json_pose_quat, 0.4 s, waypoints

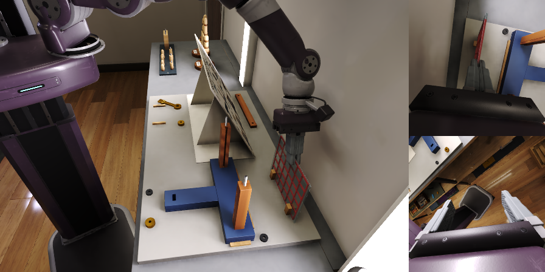R 320 -145 319, 16 40 -90, 67 -72 -21, 94. L 483 558 161, 35 -16 -92, -40 -92 0, 3. Base. Camera 749 143 602, -66 39 -64, 51 86 1
{"right": {"position": [0.320, -0.145, 0.319], "rotation": [0.167, -0.914, -0.338, -0.147], "gripper": 0.094}, "left": {"position": [0.483, 0.558, 0.161], "rotation": [0.042, 0.960, -0.200, 0.191], "gripper": 0.003}, "base": [0.000, 0.000, 0.000]}

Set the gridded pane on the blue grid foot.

{"right": {"rotation": [0.167, -0.914, -0.338, -0.148]}, "left": {"position": [0.483, 0.559, 0.170], "gripper": 0.000}}
